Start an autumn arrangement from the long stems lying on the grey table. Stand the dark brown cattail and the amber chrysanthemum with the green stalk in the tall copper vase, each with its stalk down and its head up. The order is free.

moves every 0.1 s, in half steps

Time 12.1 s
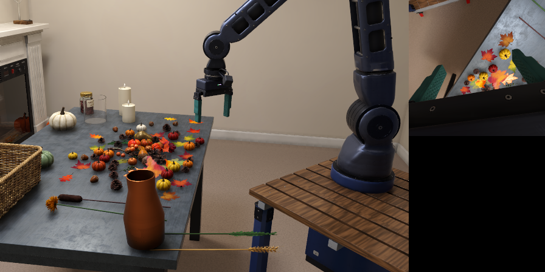C519 R511598570500600500423500437110e608460567

R500500500500500500492
R486502496
R463506491500498500485
R434512484500492500500
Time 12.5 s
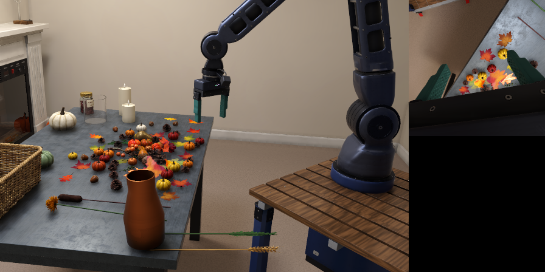C519 R508599569500600500423500436095e606461567

R408518477500486500492
R388526473500478500500
R375532471500472500492
R369536471500468500500
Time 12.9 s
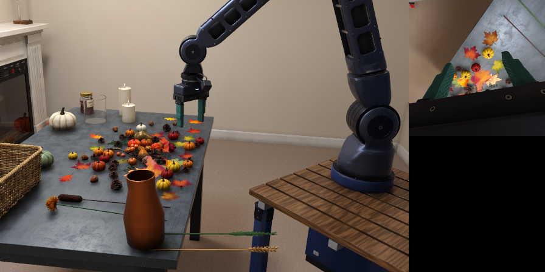C519 R491603565500600500431500428079e591465567

R368540469500466500492
R367544468501464502500
R368548469499464503492
R370552469499464503500
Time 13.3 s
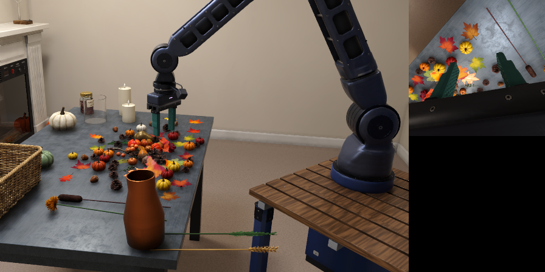C519 R470610561500600500446500416063e572474567

R370554469500464500493
R372558470500464500500
R374562469500464500492
R377568471499464503500
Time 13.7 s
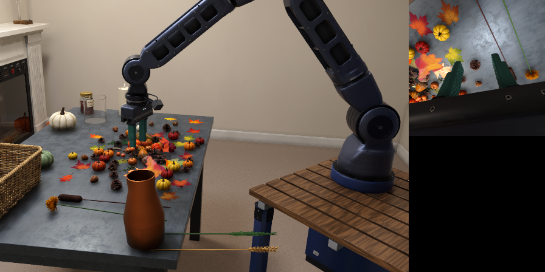C519 R450619556501600500463500407048e554486568

R379572472499464503492
R384578473499464503500
R386584472501466502500
R395586475501470502500
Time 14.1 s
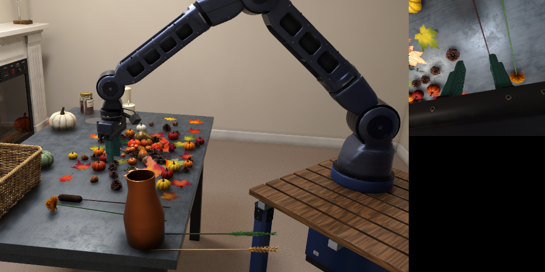C519 R432631552500600500482500402040e538501568

R404586477501478502500
R422578481501486502500
R438568484
R459548490
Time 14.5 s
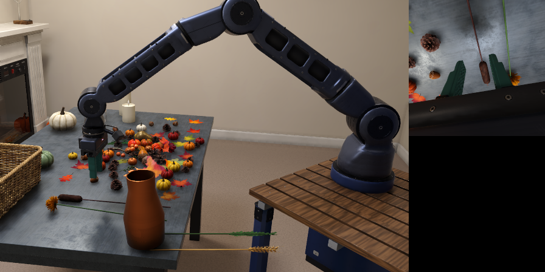C519 R420643549500600500490500401040e526517567

R475528495
hold
hold
R500502500
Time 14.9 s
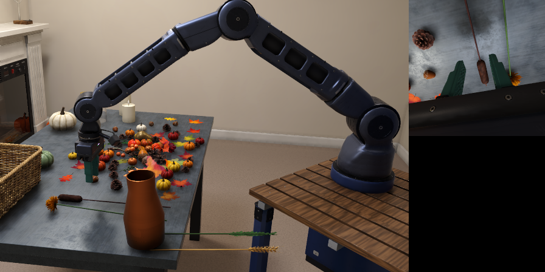C519 R418645548500600500490500401040e523521566

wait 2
R500512500
R500532500
R502558499
R502578499500500500492
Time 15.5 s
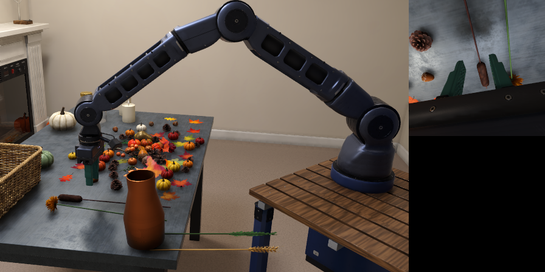C519 R418649548500600500490500401040e522523566

R502586499
R500584500500500500482
R500570500
R500556500
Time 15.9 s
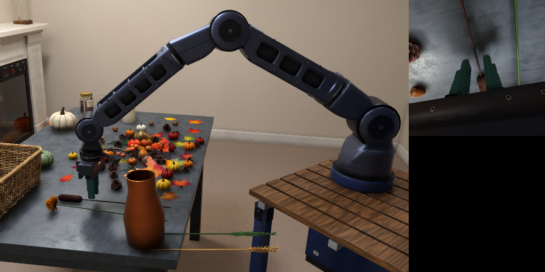C519 R418662548500600500490500401022e518530565

R500538500
hold
hold
R500502500500500500478
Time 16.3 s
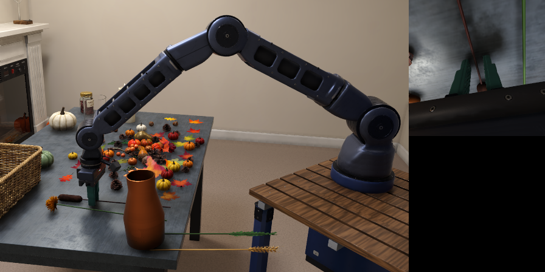C519 R418667548500600500490500401022e517532565

hold
hold
hold
hold
hold
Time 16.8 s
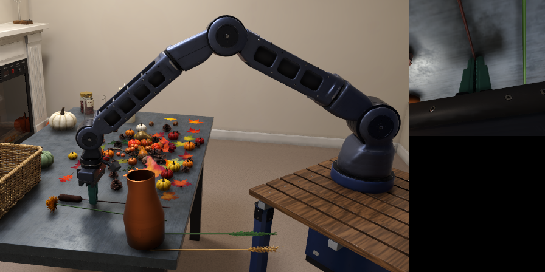C519 R418667548500600500490500401002e517532565

R500478500
R501452497
R499418492499498504500
R498396486498496507500
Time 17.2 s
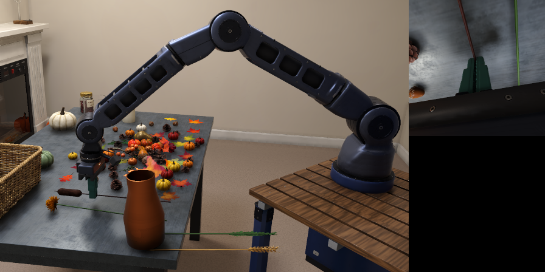C519 R418659548499600500490500400002e518529565

R495376478498494513500
R495364472497494518500
R497358465495492523500
R498356461496490527500
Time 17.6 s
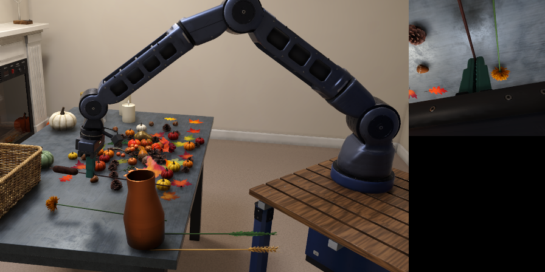C519 R417639543489599498494497400002e526516565

R501356458495488529500
R502358453494488533500
R507358449495488535500
R512358448493488536500
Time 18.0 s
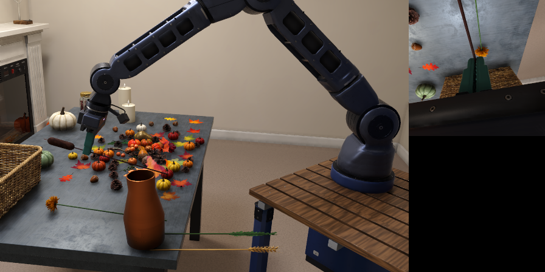C519 R418617536472596494501494400002e539500565

R516358446493486538500
R522360446494486540500
R528362443493486542500
R533362441493484544500
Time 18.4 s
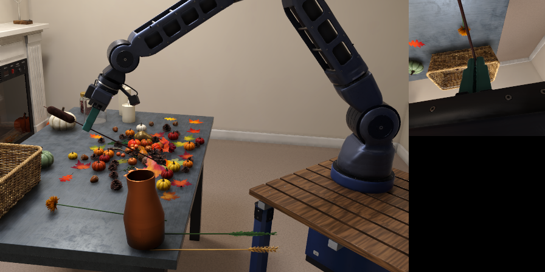C519 R421595528453587488510492401002e553487564

R540366441491484545500
R546368441492484547500
R552374441492484547500
R559380441493482549500
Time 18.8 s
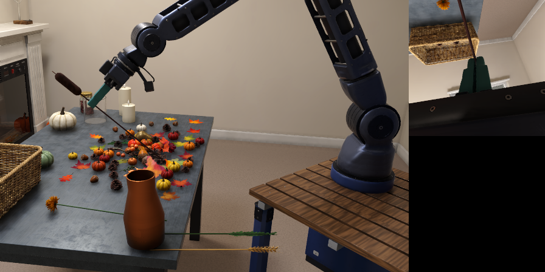C519 R428575518434573480521492402002e570475564

R563388442493482549500
R567394440493482549500
R571404439492484547500
R574412438492484547500
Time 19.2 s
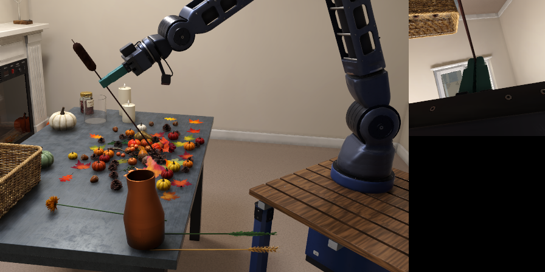C519 R438558509420553471531495405002e587467562

R576424437492484547500
R576434435492482547500
R569450429491484545500
R558464426492486540500
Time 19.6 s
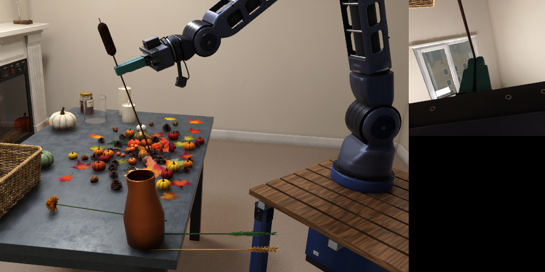C519 R450548499413530462540500409002e599463559

R540482428495490531500
R522494438497492522500
R507502458
R501504477
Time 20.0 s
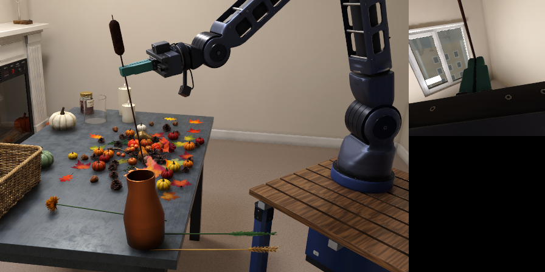C519 R453547490412519458544503410002e599463556

hold
hold
hold
hold
R500520500
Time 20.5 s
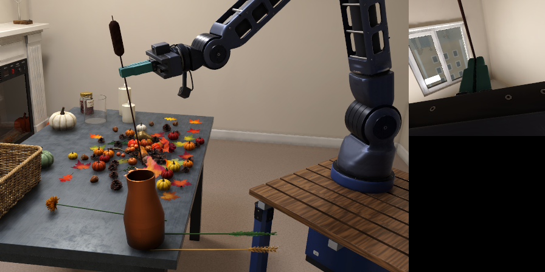C519 R453547489412519457544504410002e598463556

R503544501
R503576501
R505600503
R508618504
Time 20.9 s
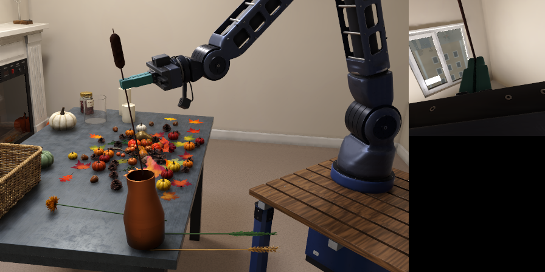C519 R454557489412519457544503410002e593465555

R510628505
R513632506
R513634506
R513634506502500499500
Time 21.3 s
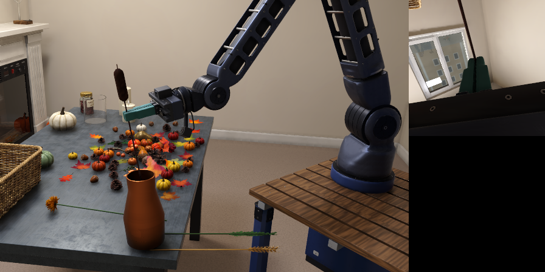C519 R455577490412519457544504410002e580471552

R513630506
R513618506
R513602506
R508578506e445538480
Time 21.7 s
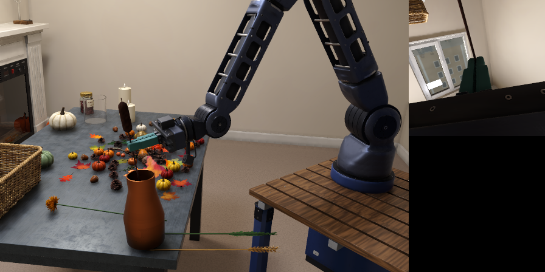C519 R457596491412519457544504410002e567478550

R508558504500500500530
R504534501
hold
R500506500
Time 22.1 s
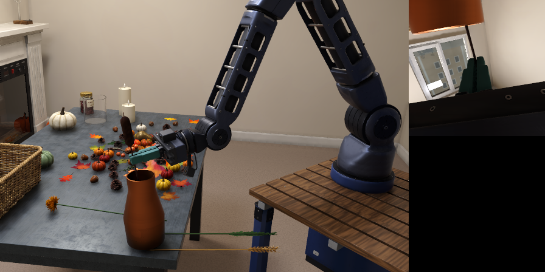C519 R458603491412519457544504410012e562482547

hold
hold
hold
hold
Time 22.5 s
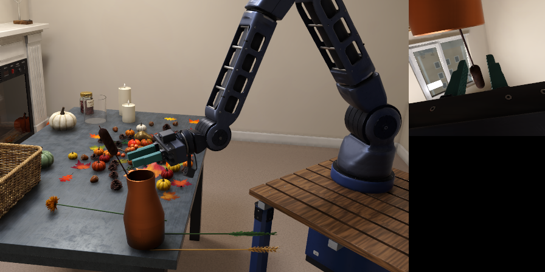C519 R458603491412519457544504410032e562482547

hold
R523494512
R542488526499500498500
R550478555501504491500
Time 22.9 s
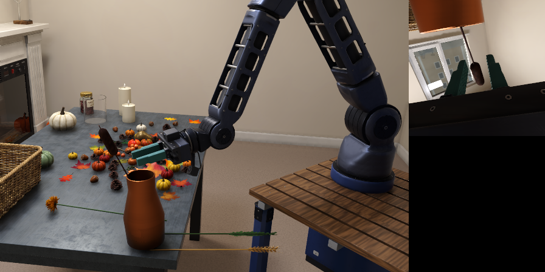C519 R461602493412520457544504410032e563481548

R537474582502508480508
R510478596505512469500
R482490594506514460500
R458502585508516453500
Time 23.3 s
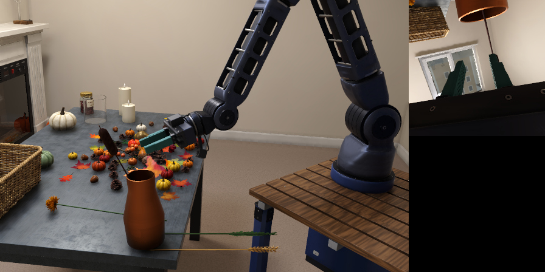C519 R463600507414534463539499408040e574474555

R445512575509516451500
R438520567509518451500
R433526560509518451500
R431532554509518449500
